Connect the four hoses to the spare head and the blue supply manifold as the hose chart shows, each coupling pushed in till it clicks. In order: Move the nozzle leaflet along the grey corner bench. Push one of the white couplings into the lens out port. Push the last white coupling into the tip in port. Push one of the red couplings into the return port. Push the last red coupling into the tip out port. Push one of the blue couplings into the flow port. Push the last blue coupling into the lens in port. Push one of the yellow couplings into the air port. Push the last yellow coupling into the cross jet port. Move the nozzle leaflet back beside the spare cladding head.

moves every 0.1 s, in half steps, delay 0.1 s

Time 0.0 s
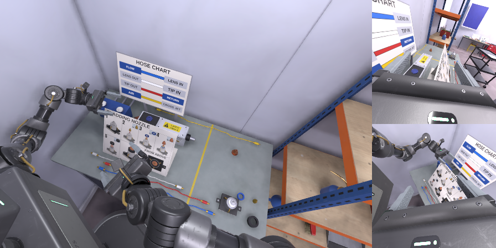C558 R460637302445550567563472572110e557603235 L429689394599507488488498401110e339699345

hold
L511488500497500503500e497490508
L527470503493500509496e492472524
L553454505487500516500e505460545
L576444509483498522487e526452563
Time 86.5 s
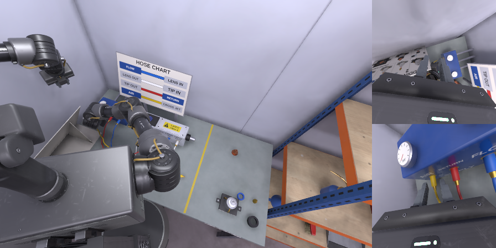C558 R387748414484574565584545470030e456669372 L368669405471591530574502567027e350585342

R595486425474514499500e568516521 L502500499
R601500423474518499500e556508517
R601508423476520499500e541490518
R601512423476524499500e532470522
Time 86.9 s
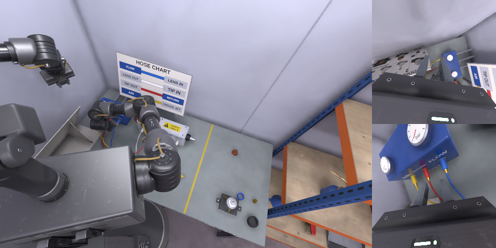C558 R403745402488583555581540457030e469670377 L368669405470591530574502567027e350585342

R603512422478526498500e526460522
R604510424480528499500e521452522
R607510422480530499500e515450518
R608510424482532498500e511446517
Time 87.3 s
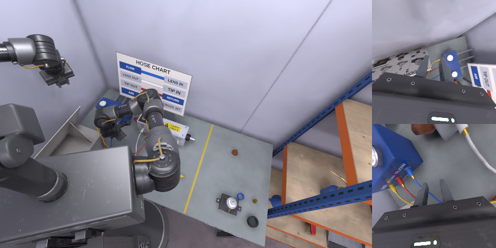C558 R425748385497590543571532437030e475664381 L368669405471591530574502567027e350585342

R607508422481534496500e503446514
R604506424483534496497e493448509
R604506424485536495500e483448506
R606506425487538494500e482456505
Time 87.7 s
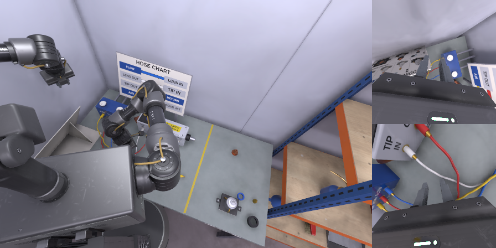C558 R446749370506594533555524420028e476653384 L368669405470591530574502567027e350585342

R608502424487540494500e499480503
R608502424486542492500e516504502
R606502425488542492500
R602502426490542491500
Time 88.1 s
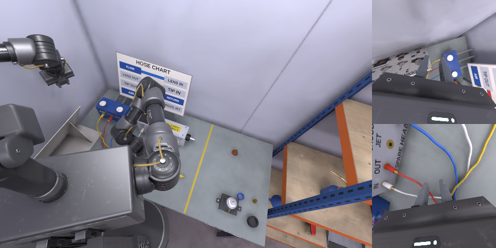C558 R466750355517596522532516407027e476649385 L368669404471591530574502567027e350585342

R599498428489540489500
R596498431489540489500
R592500432489540489500
R591502435489540487500
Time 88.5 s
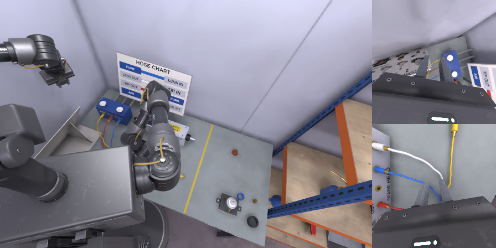C558 R486750341527596510506508401027e482654385 L368669405471591530574502567027e350585342

R582502441489538487500
R570506449489534489500
R552512463493526492500
R536516476493518494500
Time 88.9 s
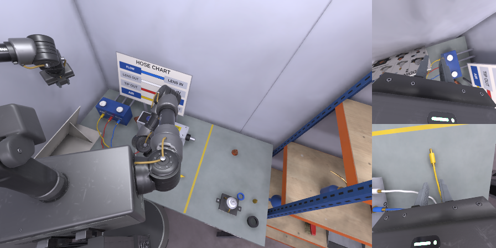C558 R501751330535594495482502402027e494660385 L368669405470591530574502567027e350585342

R517510487e532514494
hold
hold
hold
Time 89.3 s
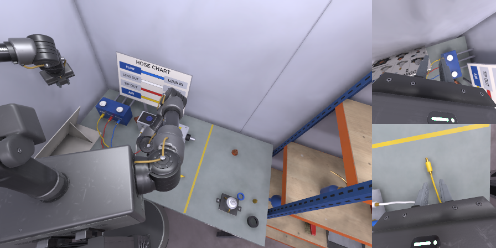C558 R505753328536593491476500403027e501662384 L368669405470591530574502567027e350585342

hold
hold
R502500499
hold
hold
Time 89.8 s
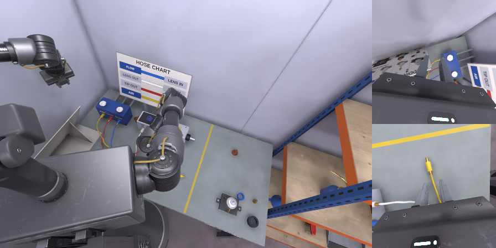C558 R505753328536593491476500403027e501662384 L368669405470591530574502567027e350585342

hold
R515506499500504500500
R531512497500506500503
R544520496500508500500
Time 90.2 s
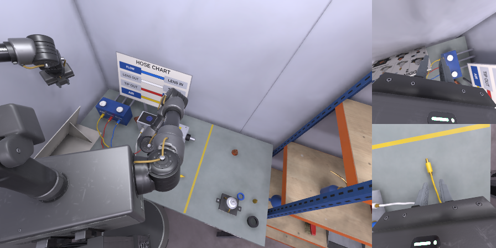C558 R506753328536593490475500403027e503663384 L368669405471591530574502567027e350585342

R546524497500508500500
R544530496
R535532497500506500500e570522475
R523532498e560528473
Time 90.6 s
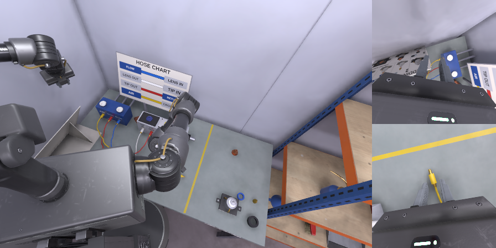C558 R515759327536593489471500404030e516665382 L369669405470591530574502567027e350585342

R513530499e541524478
R506524500e520518486
R502516499e507512491
hold
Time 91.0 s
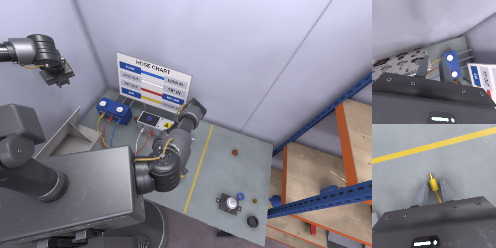C558 R518764327536593488469500405030e525670377 L368669405470591530574502567027e350585342

hold
hold
R500500500500502500470
hold
hold
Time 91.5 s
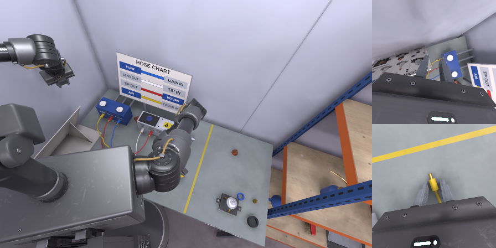C558 R517765327536593488469500405030e526670377 L368669405470591530574502567027e350585342

hold
hold
hold
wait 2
R495484508502492499500
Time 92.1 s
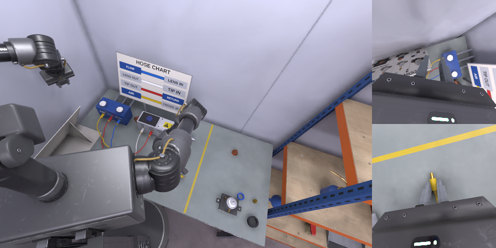C558 R517765327536593488469500405015e526670377 L368669405470591530574502567027e350585342

R490466519503484501500
R481452535503474501500
R477450547502468499500
R475450559502462499500
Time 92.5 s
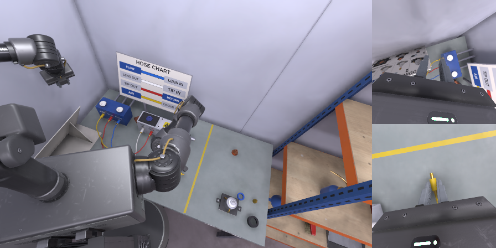C558 R516759331536593492478501403015e522666380 L368669405470591530574502567027e350585342

R478454560503460501500e451440528
R478456560503460501500e445434525
R477460556503460501500e450440519
R473468553504460499500
